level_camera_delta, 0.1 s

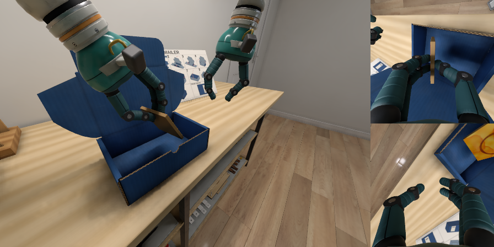R 99 100 340, -17 98 0, -98 -17 -1, 30, tips 0 -24 145, 12 22 147, -12 23 146. L -70 113 248, 37 86 34, -57 50 -65, 4, tips 0 11 145, 12 -10 146, -12 -9 147. Base. Head 0 30. Camera 249, 0 50 87, 100 0 0

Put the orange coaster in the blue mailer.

R500500500500500500501t500500500i500500500m500501500 L520534523509508497496t500492496i500505498m500508497 B500500500
